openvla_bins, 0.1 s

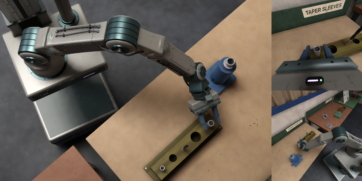R 293 127 1371, 36 86 35, -89 43 -14, 46. Camera 1478, 1 -26 -97

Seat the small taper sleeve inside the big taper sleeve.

127 127 128 128 129 128 88
